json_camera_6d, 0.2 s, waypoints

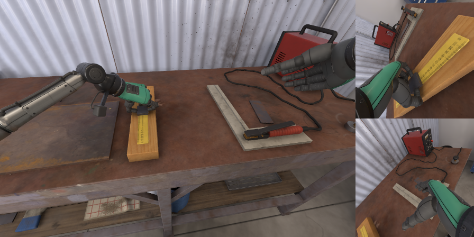R 236 -108 343, -58 6 81, 80 -14 59, 96, tips 15 -12 123, 21 106 124, 4 106 125, -13 107 122, -28 104 102. L -132 -28 557, -7 45 89, -99 11 -13, 22, tips 17 -21 107, 17 -71 108, 6 -45 63, -10 -43 56, -22 -41 51. Camera 1295, 2 -74 -67
{"right": {"position": [0.236, -0.108, 0.343], "rotation": [-0.144, -0.989, -0.032, 0.799, -0.135, 0.586], "gripper": 0.096, "thumb": [0.015, -0.012, 0.123], "index": [0.021, 0.106, 0.124], "middle": [0.004, 0.106, 0.125], "ring": [-0.013, 0.107, 0.122], "little": [-0.028, 0.104, 0.102]}, "left": {"position": [-0.132, -0.028, 0.557], "rotation": [0.157, 0.888, -0.433, -0.985, 0.110, -0.132], "gripper": 0.022, "thumb": [0.017, -0.021, 0.107], "index": [0.017, -0.071, 0.108], "middle": [0.006, -0.045, 0.063], "ring": [-0.010, -0.043, 0.056], "little": [-0.022, -0.041, 0.051]}}

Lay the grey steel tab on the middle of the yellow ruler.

{"right": {"position": [0.236, -0.108, 0.343], "rotation": [-0.145, -0.989, -0.032, 0.799, -0.136, 0.586], "gripper": 0.096, "thumb": [0.015, -0.012, 0.123], "index": [0.021, 0.106, 0.124], "middle": [0.004, 0.106, 0.125], "ring": [-0.013, 0.107, 0.122], "little": [-0.028, 0.104, 0.102]}, "left": {"position": [-0.132, -0.029, 0.555], "rotation": [0.156, 0.888, -0.432, -0.985, 0.110, -0.131], "gripper": 0.020, "thumb": [0.017, -0.021, 0.107], "index": [0.017, -0.071, 0.108], "middle": [0.006, -0.045, 0.063], "ring": [-0.010, -0.042, 0.056], "little": [-0.021, -0.041, 0.052]}}
